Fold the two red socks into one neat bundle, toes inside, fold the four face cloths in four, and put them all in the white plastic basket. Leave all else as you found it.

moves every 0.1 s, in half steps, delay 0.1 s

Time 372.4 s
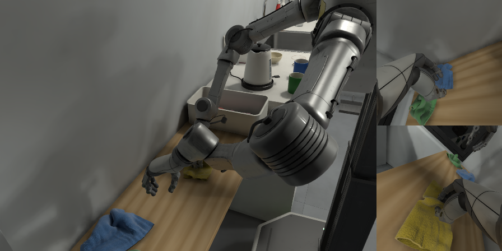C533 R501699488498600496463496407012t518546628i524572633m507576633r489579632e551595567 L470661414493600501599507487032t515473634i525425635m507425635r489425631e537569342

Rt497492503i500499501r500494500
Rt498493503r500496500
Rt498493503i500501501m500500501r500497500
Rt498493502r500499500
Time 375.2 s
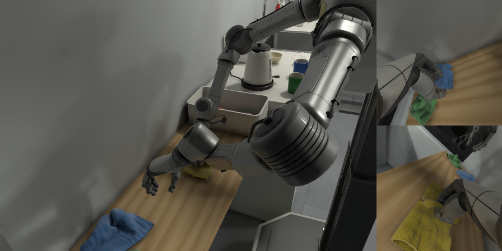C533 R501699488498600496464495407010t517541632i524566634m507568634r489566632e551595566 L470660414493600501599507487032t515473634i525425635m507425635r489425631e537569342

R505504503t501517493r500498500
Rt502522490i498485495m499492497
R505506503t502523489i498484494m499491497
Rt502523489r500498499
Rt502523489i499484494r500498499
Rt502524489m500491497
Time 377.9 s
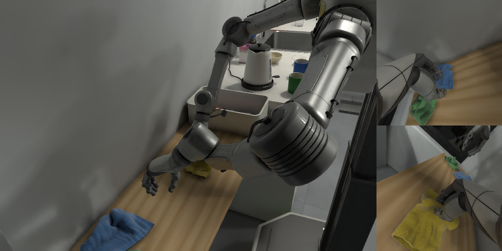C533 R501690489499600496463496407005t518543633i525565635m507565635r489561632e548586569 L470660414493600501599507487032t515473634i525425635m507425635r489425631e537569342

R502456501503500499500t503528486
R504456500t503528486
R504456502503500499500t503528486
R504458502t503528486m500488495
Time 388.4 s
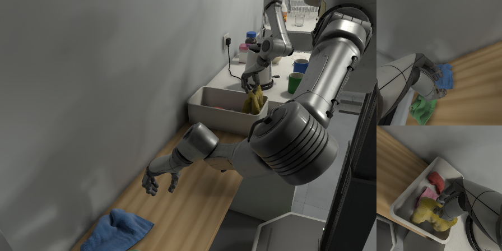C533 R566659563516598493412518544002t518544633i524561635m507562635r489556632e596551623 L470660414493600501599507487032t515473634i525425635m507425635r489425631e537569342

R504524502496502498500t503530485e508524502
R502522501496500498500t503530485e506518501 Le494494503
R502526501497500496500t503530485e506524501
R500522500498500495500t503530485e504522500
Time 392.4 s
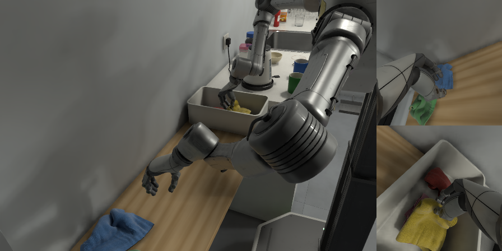C533 R542685575526596487415529543000t518544633i523561635m506561635r489555632e593568620 L470660414493600501599507487032t515473634i525425635m507425635r489425631e537568342

Rt503530485i498481492
Rt503530485
R502500501t503530485
R499502502501500503500t503530485
R496502503503500506500t504530485
R495504504505498507500t504530485
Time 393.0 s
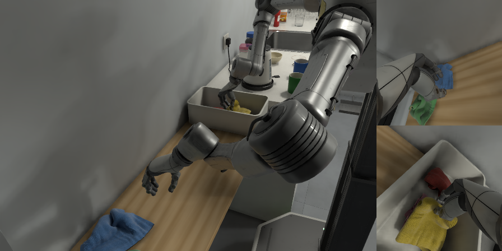C533 R542685575525596487414528543000t518544633i524561635m506561635r489555632e593569620 L470660414493600501599507487032t515473634i525425635m507425635r489425631e537568342

R494508506504498509500t504530485
R493510505505500512500t503530485
R493510505507500513500t503530485
R494510503507500513500t503530485
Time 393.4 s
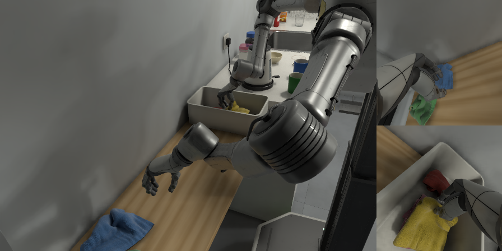C533 R539687576518598491412520544000t518544633i524561635m506561635r489555632e595573620 L470660414493600501599507487032t515473634i525425635m507425635r489425631e537568342

R494510503506500515500t503530485
R495512504505500512500t503530485
R496512503503500511500t503530485
R497508501504500509500t503530485
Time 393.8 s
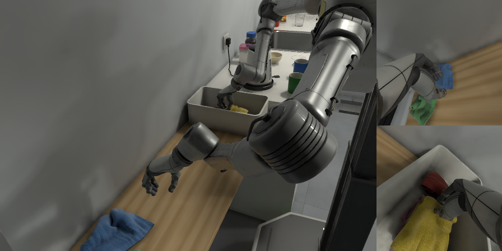C533 R537690577510599495411511544000t518545633i524561635m506561635r489555632e597578620 L470660414493600501599507487032t515473634i525425635m507425635r489425631e537568342

R502506501503500506500t503530485
R502502501t503530485
Rt503530485
Rt503530485
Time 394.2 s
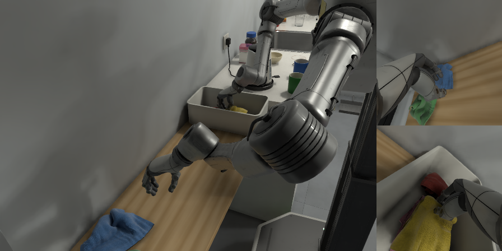C533 R537690577506600497411507544000t518545633i524561636m506561635r489555632e598580620 L470660414493600501599507487032t515473634i525425635m507425635r489425631e537568342

Rt503530485
Rt503530485
R502502501t503528486i498482492
R501504503t501515493i499490495m501496497r500505500e490498497
Rt499497499i500502499m501505499r500508499
R501502503501500503500t498487501i500508500m501508500r500513500
R501502503503500504500t497485502i500508501m500508501r500509500
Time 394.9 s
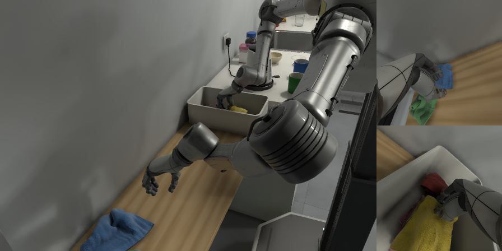C533 R536691578505600497411506544007t517542632i525565635m507566635r489563631e597580619 L470661414493600501599507487032t515473634i525425635m507425635r489425631e537569342

R499500502503500506500t497486502i500507500m500506501r500507500
R496498503504500509500t498489501i500502500m500502500r500503500
R494496506505500512500
R492496507505500512500m500499500
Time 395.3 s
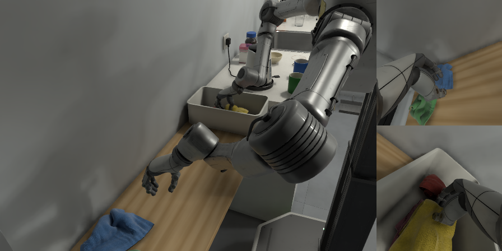C533 R535690578500600500410500544026t515528634i525570635m507571635r489570631e599582619 L470660414493600501599507487032t515473634i525425635m507425635r489425631e537568342

R489492508505500512500
R489490508504500509500t501507499i500498499m500499499r500496500
R489486508503500506500t502516497i499494498m500497498r500495500
R490480506t502521495i499491497m500496498
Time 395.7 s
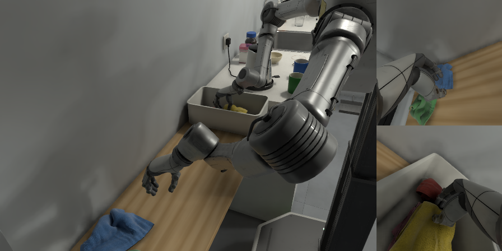C533 R532689580493600503411493544021t516532634i525568634m507569634r489567631e600583619 L470660414493600501599507487032t515473634i525425635m507425635r489425631e537568342

R491470504t500499501i500502501m500501501r500503500
R494460503499500497500t499495501i500503501m500502501r500503500e489464508
R496448500497498494500t499499501i500501501m500500501r500499500e488450509
R496440498496494491500t499496501i500502501m500501501r500502500e492442511
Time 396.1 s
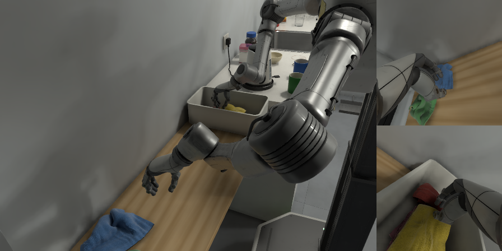C533 R530681580495600503410494544017t516535633i524567635m507569635r489568631e599576621 L470660414493600501599507487032t515473634i525425635m507425635r489425631e537568342

R495432493496490491500e493434512
R498440492497490494500m500501500
R500466496497494496500
R503490499
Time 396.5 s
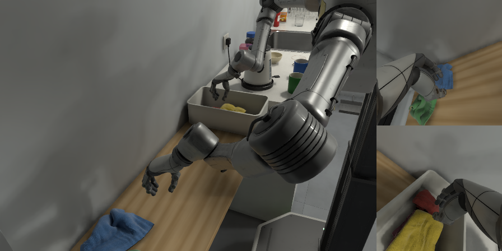C533 R529670579500600500408500539021t515532634i525569636m507569635r489570631e599565623 L470660414493600501599507487032t515473634i525425635m507425635r489425631e537568342

hold
hold
hold
R508502502503496499500
R515506501503494499500t500499500i500502500m500501500r500501500
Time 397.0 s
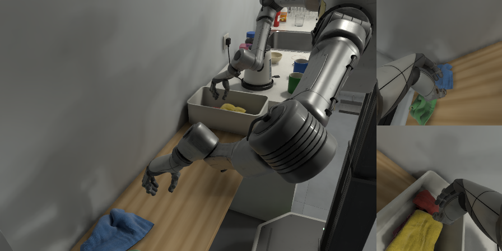C533 R530670579500600500407500538021t515532634i525569636m507569635r489570631e599565623 L470660414493600501599507487032t515473634i525425635m507425635r489425631e537568342

R524510502503492499500t499496500i500505500m500504500r500504500
R530514500504488497500t500499500i500501500m500501500r500501500
R535518503505488498500t499496500i500503500m500504500r500503500
R538520502505488498500t499495500i500504500m500505500r500504500
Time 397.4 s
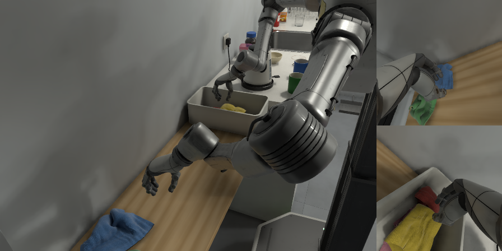C533 R535673579501600504405500531026t515529634i525572636m507572635r489573631e602567624 L470660414493600501599507487032t515473634i525425635m507425635r489425631e537568342

R538522501505488498500e511510501
R537524500505490498500r500503500e506508501
R537526500507492499500t500499500
R539526499507492499500
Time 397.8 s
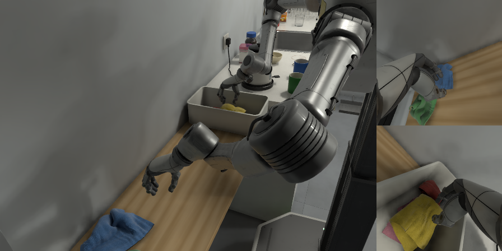C533 R543678580502600508403500524036t514525634i525576636m507577635r488577631e604570624 L470661414493600501599507487032t515473634i525425635m507425635r489425631e537568342

R538526498507492499500
R538528501506494497500
R532530499505494498500
R525530500
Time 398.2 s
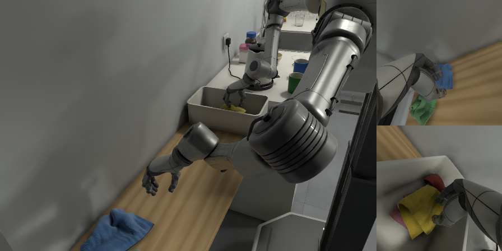C533 R550684579503599513402500518036t514525634i525576636m507577635r488577631e607574624 L470660414493600501599507487032t515473634i525425635m507425635r489425631e537568342

R518530501e497520494
R512530500501500498500e494518494
R505526498e492518493
R505518498500500500500
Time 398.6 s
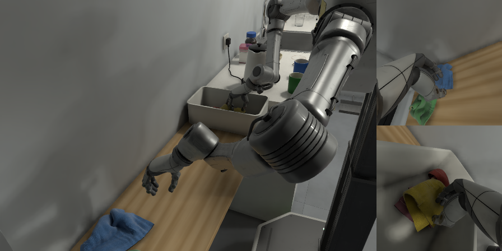C533 R552690579503599514402500518036t514525634i524576636m507577635r488577631e606579623 L470661414493600501599507487032t515473634i525425635m507425635r489425631e537569342

R504510500
hold
hold
Ri501500500m500499500
hold
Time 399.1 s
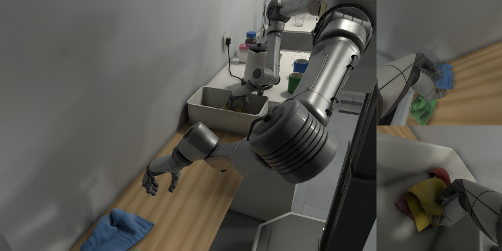C533 R552691580502599514402500518036t514525634i524576636m507577635r488577631e607580623 L470660414493600501599507487032t515473634i525425635m507425635r489425631e537569342

R504504500498500508500
R505508498496500516500
R508510498494500519500i500501500
R507510499495498518500
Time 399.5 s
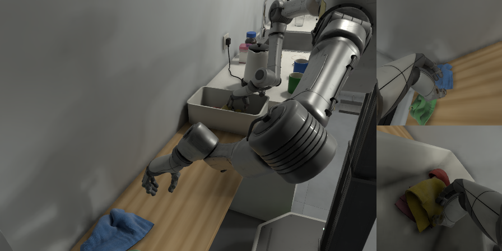C533 R552692579495599513402493518035t514525634i525576635m507576635r488577631e610582623 L470660414493600501599507487032t515473634i525425635m507425635r489425631e537569342

R505508498498498512500
R503506499i501501500m499500501
hold
Ri501502500
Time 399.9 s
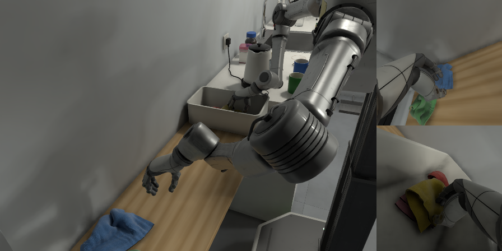C533 R553693579488599511403486517035t514525634i525576635m506576636r488577631e614585623 L470660414493600501599507487032t515473634i525425635m507425635r489425631e537569342

hold
Rm500501500
hold
Rt500501500i500501501m501498500r500498500
Rm501500500r500497500
Rt501509498i500497499m500497499r500495500
Rt502519496i499491498m500494498r500496500
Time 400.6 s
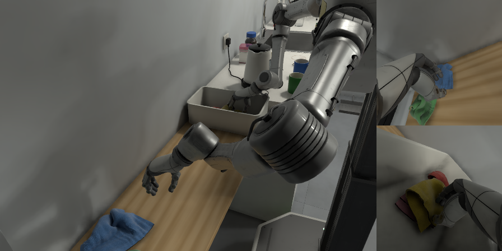C533 R553693579488599511403486517033t515526634i525576635m506576635r488574631e614585623 L470660414493600501599507487032t515473634i525425635m507425635r489425631e537569342

Rt502526492i499487496m500492497r500497500
Rt503528490i498484496m500491497
Rt501521491i499485496m500492498r500497500
Rt500515494m500493499r500497500
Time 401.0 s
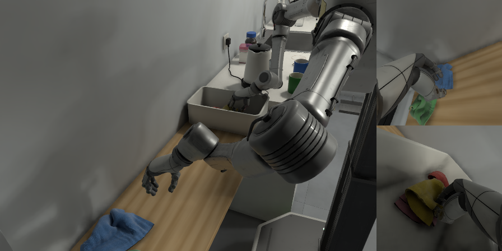C533 R552693579487599511403486517005t518547629i524569634m506568632r488571631e614585623 L470661414493600501599507487032t515473634i525425635m507425635r489425631e537569342

Rt500514494i499486496m500494499r500496500
Rt500515494i498485496m500494499r500496500
Rt501516493i498484495m500494499
Rt501517493i499483495m500493499r500497500
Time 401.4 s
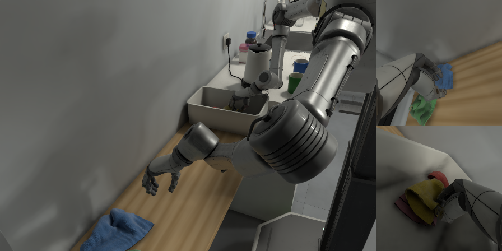C533 R552693579487599511403486517003t518548629i524568634m507565633r489566631e614585623 L470660414493600501599507487032t515473634i525425635m507425635r489425631e537569342

Rt501518492r500497500
Rt501518492i498482494m499492498r500497500
Rt501519491i498482494m499492497r500497500
Rt501520491m499492497
Rt501520491i498481494m500492497r500498500
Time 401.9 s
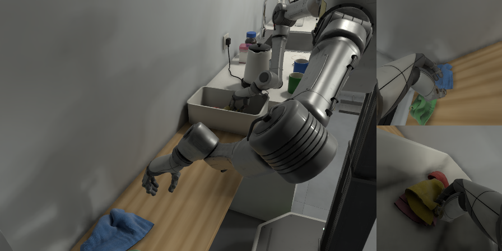C533 R552693579487599511403486517002t518548630i525567635m506564634r489562631e614585623 L470660414493600501599507487032t515473634i525425635m507425635r489425631e537569342

Rt502521490i497481493m500491497
Rt502521490r500498500
Rt502522489i497480492m499490496
Rt502522489
Rt502522489r500499500
Rt502522489m500491496
Rt502522489
Rt502522489
Rt502522489
Rt502522489
Rt502522489 Lt500501500i500499500m500499500r500499500
R502496501499502497500t502522489
R503484499497502494500t502522489
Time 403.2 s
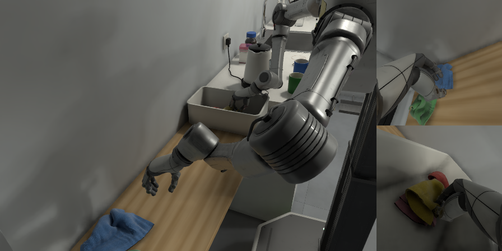C533 R552693579488599511403486517001t518547631i524566635m506562635r489559631e614584623 L470660414493600501599507487033t515474634i525425635m507425635r489424631e537569342

R501470498496502491500t502522489
R497458496497500489500t502522489
R495446497497500489500t502522489e484450509
R493442496495500488500t502523489e484440512
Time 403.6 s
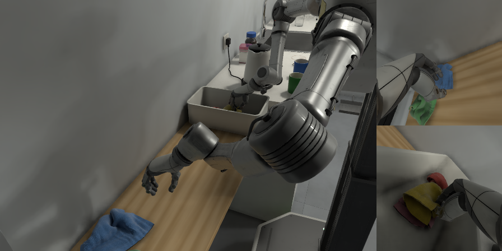C533 R552686578494599509402493518000t518547631i524566635m506562634r489559631e613577625 L470660414493600501599507487033t515474634i525424635m507424635r489424631e537569342

R493440496495500488500t502523489e488442509
R492440493496500491500t502523489e491446509
R491440495496502491500t502523488m500491496e490448506
R490440497495502493500t502523488e494446506 L503496499500502500500
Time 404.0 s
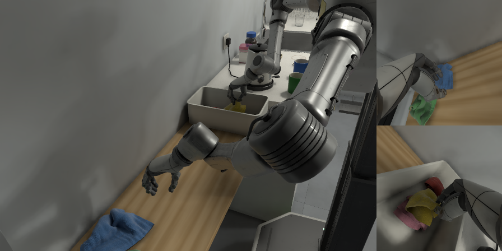C533 R550674577501600505402500518000t518548631i524566635m506562635r489559631e611565627 L470661414493600501599507487033t515474634i525424635m507424635r489424631e537569342

R489440499495500493500t502523488e495444504 L503496499503502499500
R488442498495500493500t502523488e490444501 L504498500505504498500
R485442499495500493500t502523488e490446501 L504496500506504497500
R483442498497500494500t502523488 L504496500508506498500
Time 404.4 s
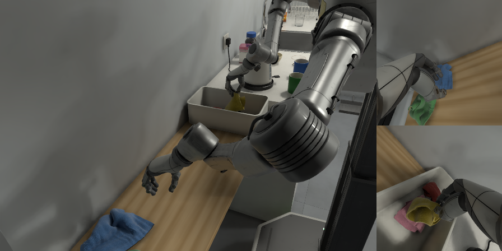C533 R548662577507600501402506519000t518547631i524566635m506562635r489559631e610554627 L471660414494600504599506485033t515474634i525424635m507424635r489424631e538567342

R483442498496500495500t502523488 L504494500509506496500
R483442498496500495500t502523488 L505494498509506496500
R484442496t502523488 L505494498509506496500
R485444494t502523488r500499500 L506496501511508497500
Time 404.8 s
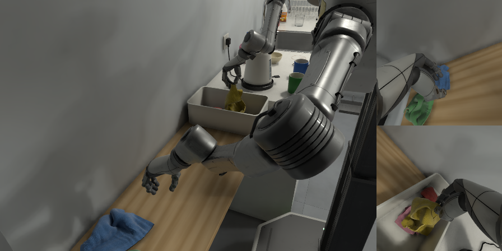C533 R544650576511599498402511518000t518547631i524566635m506562635r489559631e610544627 L471659414498599510598504481033t515474634i525424635m507424635r489424631e539564341

R483442493t502523488e490454492 L506496501512508495500
R483442493500498500500t502523488e491454491 L506496501512510495500
R482440490500496500500t502523488e493452492 L506496501512510495500
R482440488500494500500t502523488 L506494501515512494500
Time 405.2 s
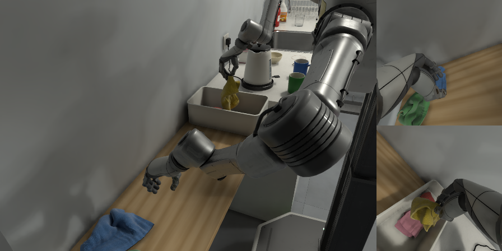C533 R540638574511599498402511517000t518547631i523566635m506562635r489558631e610534626 L472659415502598518597503475033t515474634i525424635m507424635r489424631e540562340

R480438487499492502500t502523488 L508492502517512494500
R481440485499490502500t502523488 L509494505518514492500
R480442482501490503500t502523488 L509494505518514492500
R481446480501490503500t502523488 L507494504518516492500
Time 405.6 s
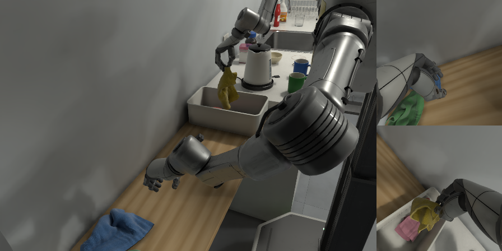C533 R535626571510599499401510511000t518547631i523566635m506562634r489558631e609526624 L474658416510595529594501466033t515474634i525424635m507424635r489424631e541561339

R482450479501488503500t502523488e486460483 L509496505518516492500
R480454478501488503500t502523488e485462485 L509494505518514492500
R482460474499488502500t502523488 L508494507516514493500
R484466471499488502500t502523488 L510496508516514493500
